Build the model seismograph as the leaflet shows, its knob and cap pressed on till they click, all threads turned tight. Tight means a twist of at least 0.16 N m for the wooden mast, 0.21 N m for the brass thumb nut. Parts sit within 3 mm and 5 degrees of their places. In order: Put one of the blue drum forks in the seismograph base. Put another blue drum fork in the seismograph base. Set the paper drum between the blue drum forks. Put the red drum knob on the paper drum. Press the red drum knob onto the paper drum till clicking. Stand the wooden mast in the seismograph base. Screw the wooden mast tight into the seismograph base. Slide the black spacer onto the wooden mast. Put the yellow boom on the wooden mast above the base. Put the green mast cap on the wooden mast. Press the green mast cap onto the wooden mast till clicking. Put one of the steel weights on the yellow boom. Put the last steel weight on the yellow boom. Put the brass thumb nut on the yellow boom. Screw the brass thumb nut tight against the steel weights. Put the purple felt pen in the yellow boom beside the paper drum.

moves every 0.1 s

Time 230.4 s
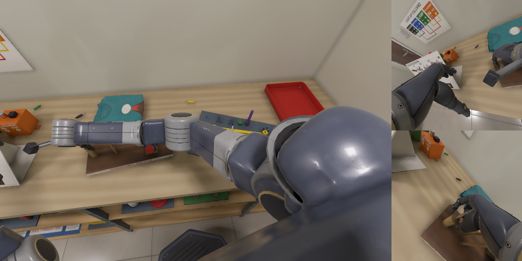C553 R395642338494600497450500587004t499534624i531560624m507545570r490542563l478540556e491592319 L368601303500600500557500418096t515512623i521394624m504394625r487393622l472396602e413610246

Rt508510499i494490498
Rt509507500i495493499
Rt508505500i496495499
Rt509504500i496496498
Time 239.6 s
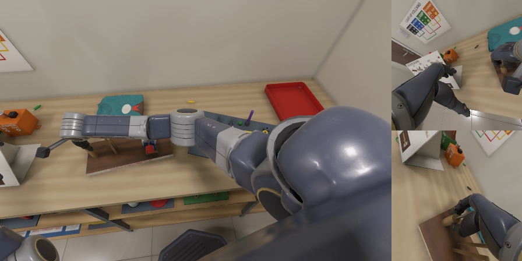C553 R394643338500600500425500567017t511529623i524560625m507563625r490543556l478542550e495591323 L368602303500600500557500418096t515512623i521394624m504394625r487393622l472396602e413611246

R502499500500514500500
R502499500500509500500t513532486m498482491
R502499500500504500500
Rt515532486
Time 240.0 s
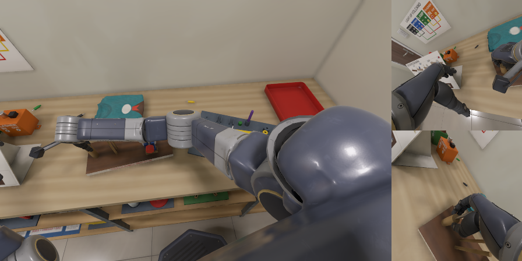C553 R395643338500600500433500574017t511530623i524560625m506562625r490543556l478542550e492591321 L368602303500600500557500418096t515512623i521394624m504394625r487393622l472396602e413611246

hold
hold
R502499499500507500500
R502499499500514500500t516532486i497484494
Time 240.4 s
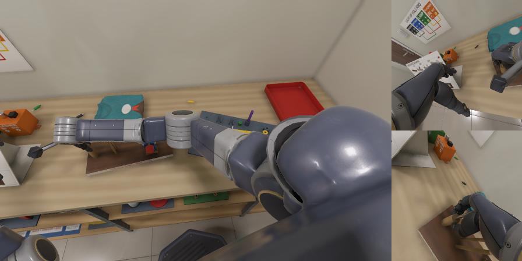C553 R395643338500600500438500578016t511530623i524560625m506562625r490543556l478542550e492591321 L368602303500600500557500418096t515512623i521394624m504394625r487393622l472396602e413611246

R502499499500515500500
R502499499500514500500
R501499499500509500500t516532486i495483493m500484492
hold
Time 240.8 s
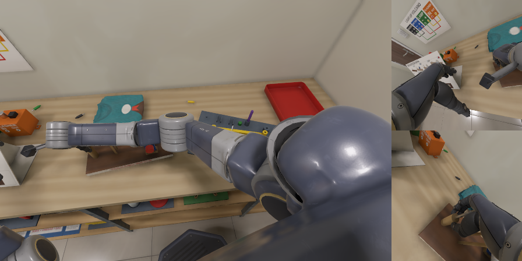C553 R395643338500600500451500587016t512530623i525561625m506561625r490543556l478542550e488590318 L368602303500600500557500418096t515512623i521394624m504394625r487393622l472396602e413611246

hold
R500499498500501500500t513526490i496485494m499487494
Rt506510497i498494498m499495498
Rt500499500i500501500m500501500
Rt501498500i500502500m501502500
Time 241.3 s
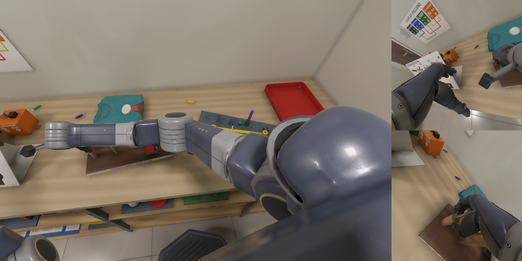C553 R395643338500600500451500587019t511528623i525562625m506563625r490543556l478542550e488590317 L368602303500600500557500418096t515512623i521394624m504394625r487393622l472396602e413611246

Rt501497500i500503500m501503500
R501499499t501497500i500504500m500503500
Rt502492501i500510500m500510500r500499502l500499501
Rt502494501i499509500m500510500r500498506l501498505
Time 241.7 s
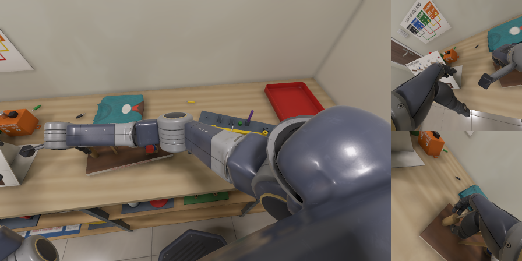C553 R394642338500600500451500587033t513522624i525570625m506571625r490542557l478541551e487590317 L368602303500600500557500418096t515512623i521394624m504394625r487393622l472396602e413611246

Rt502496501m500506500r500499504l500499504
Rt502499500m500501500r501497504l501499506
Ri499500500m500499500r501498504
Rl501499504
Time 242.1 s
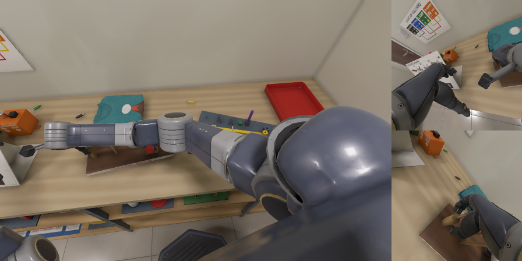C553 R394642338500600500451500587038t515520624i524573625m506574625r491539563l479539558e487590317 L368602303500600500557500418096t515512623i521394624m504394625r487393622l472396602e413611246

Rr500500502
Rr499500502
hold
Rr500501501
R502499500500495500500
R502499500500490500500
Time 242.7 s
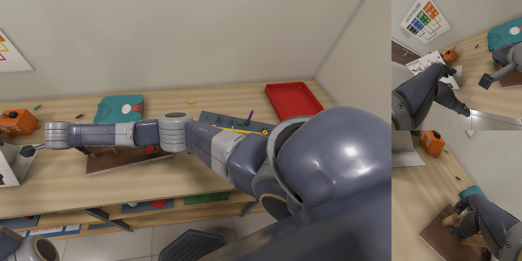C553 R395642338500600500449500586038t515520624i524573625m506574625r490540566l479539560e488590318 L368602303500600500557500418096t515512623i521394624m504394625r487393622l472396602e413611246

R502500500500485500500
R501499499500481500500e512501511
R501499500500477500500
R502498500500474501500
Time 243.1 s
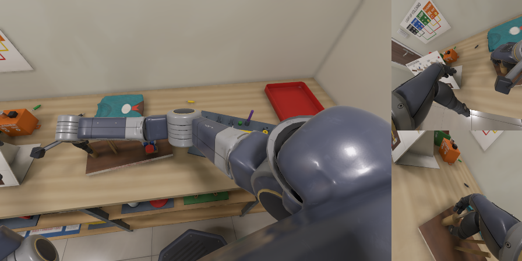C553 R395642338501600500427500568038t515520624i524573625m506574625r490540566l479539560e493591322 L368601303500600500557500418096t515512623i521394624m504394625r487393622l472396602e412610246

R502499500499475501500
R502499500500477500500
R502499500500481500500
R501499500500485500500
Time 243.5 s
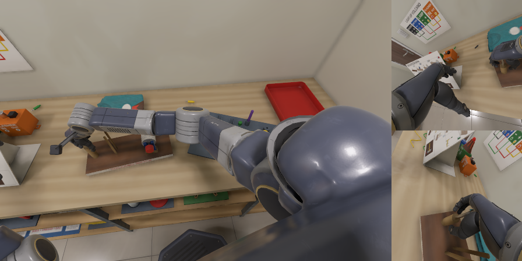C553 R395642338500600500408500538038t515520624i524573625m506574625r490540566l479539560e498592325 L368601303500600500557500418096t515512623i521394624m504394625r487393622l472396602e412610246

R501500500500489500500
R501499499500492501500
R502499499500496501500
hold
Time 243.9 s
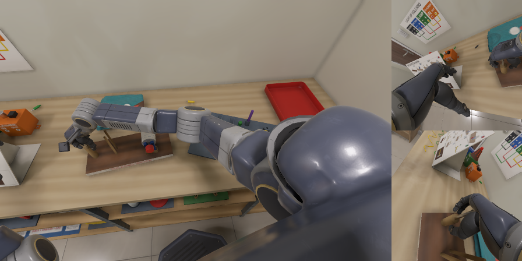C553 R395642338499600500404499527038t515520624i524573625m506574625r490540566l479539560e499592325 L368601303500600500557500418096t515512623i521394624m504394625r487393622l472396602e412610246

hold
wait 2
Rt500503500i500497500m500497500
Rt500504500i500495500m500495500
Rt500504500i500495500m500495500
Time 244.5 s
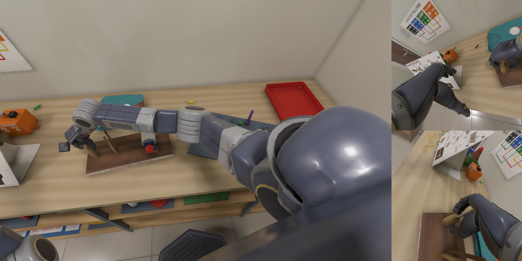C553 R395642338500600500404500527032t515523624i524570625m506570625r490540566l479539560e499592325 L368601303500600500557500418096t515512623i521394624m504394625r487393622l472396602e412610246

Rt500504500i500495500m500495500
Rt500504500i500495500m500495500
Ri500495500m500495500
Rt500504500i500495500m500495500
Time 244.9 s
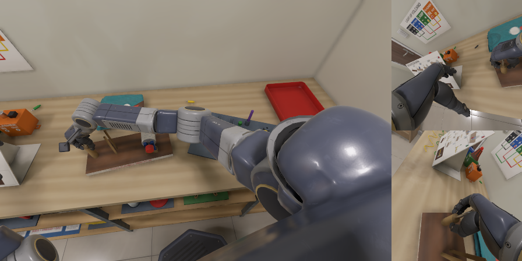C553 R395642338499600500404499527022t515527624i524564626m506564626r490540566l479539560e499592325 L368601303500600500557500418096t515512623i521394624m504394625r487393622l472396602e412610246

Rt500504500i500499500m500498500
Rt500504499i500497499m500498499
Rt501517495i499491497m500492496r500500498l500500498
Rt503528489i498485494m499486493r500500497
Rt503531487i497483494m499484493l501500497
Rt503531487i497483494m499484493r500500497
Rr500500497l501501497
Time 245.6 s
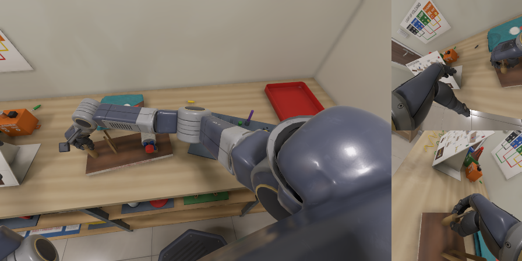C553 R395642338500600500404500527017t515530624i524562625m506563625r491540562l479539557e499592325 L368601303500600500557500418096t515512623i521394624m504394625r487393622l472396602e412610246

hold
Rr500500497l500500498
Rl500500498
Rr499501497l500500498
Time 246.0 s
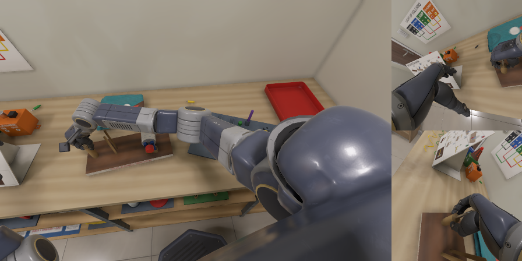C553 R395642338499600500404499527017t515530624i524562625m506562625r491540559l479540553e499592325 L368601303500600500557500418096t515512623i521394624m504394625r487393622l472396602e412610246

R501499500500506500500e497496500
R501499500500512500500l500501499
R501499500500515500500
R501499500500516500500t505531487r500501499l500501499
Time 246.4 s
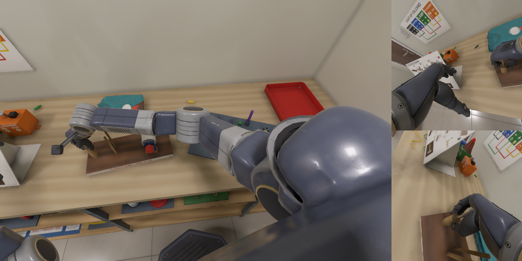C553 R395643338500600500410500544017t512530624i525561625m506563625r490541557l478541552e498592325 L368602303500600500557500418096t515512623i521394624m504394625r487393622l472396602e413611246

R502499500500515500500
R502499500500514500500
R502499500500509499500t510531487m499483492r500502499l500501499
hold
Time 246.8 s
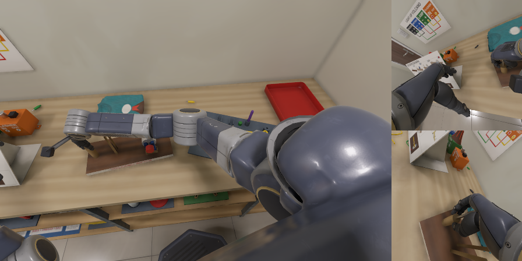C553 R395643338500600500418500557016t509531623i525560625m506563625r490543556l478542551e496592324 L368602303500600500557500418096t515512623i521394624m504394625r487393622l472396602e413611246

hold
R502499500501507500500t513531487
R502499500501514500500
R502499500500515500500
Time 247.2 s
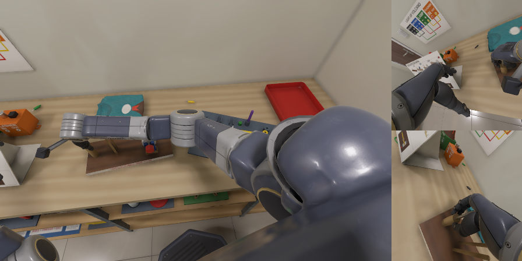C553 R395643338500600500426500567015t508531623i525559625m506564625r490543556l478542551e495592322 L368602303500600500557500418096t515512623i521394624m504394625r487393622l472396602e413611246

R502499500500514500500t516531487i496485494m500482492
R503498500500509500500
Rt518531487
R502499499
Rt519531486m498481491
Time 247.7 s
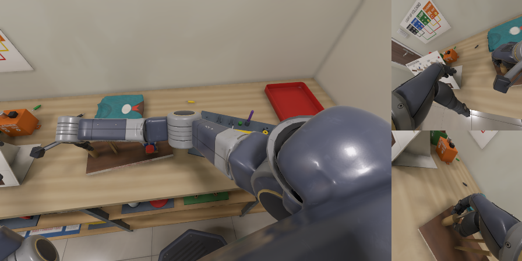C553 R395643338499600500433499574015t508531623i525560625m507564625r490543556l478542551e493591321 L368602303500600500557500418096t515512623i521394624m504394625r487393622l472396602e413611246

R502499499500502500500e497495501
R502499499500507500500t520531486i495484493
R502498499500513499500
R502499499500516499500t522531486i495483493
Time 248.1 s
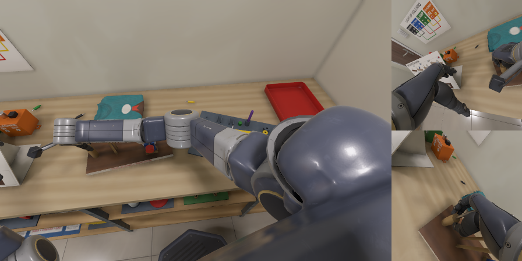C553 R395643338500600500440500580016t510531623i524561625m506564625r490543556l478542551e491590320 L368602303500600500557500418096t515512623i521394624m504394625r487393622l472396602e413611246

R502499499500515500500
R503499500500509500500t507528487i498485494
R502498499t490512495i500490497m500494498
Rm500497500
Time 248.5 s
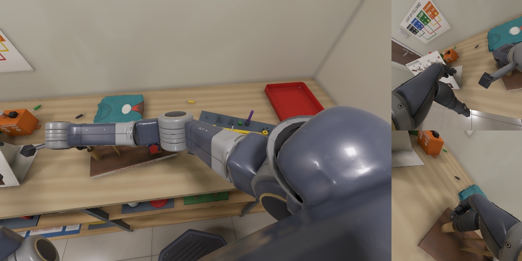C553 R395643338500600500452500588000t530551616i522552623m505548619r490543556l478542551e488589318 L368602303500600500557500418096t515512623i521394624m504394625r487393622l472396602e413611246

Rt489511496i499489496m500496500
Rt490513494i498488495m500495498
Rt490514494m500494498
R502499499i498487495
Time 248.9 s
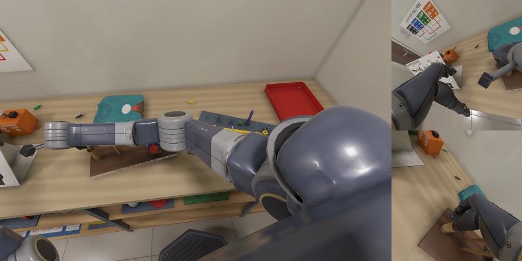C553 R395642338500600500452500588000t529552617i521552624m506547620r490543556l478542551e488589318 L368602303500600500557500418096t515512623i521394624m504394625r487393622l472396602e413611246

hold
Rt491514492m498494497
Ri498487494
Rt491514491i498487495m499494497
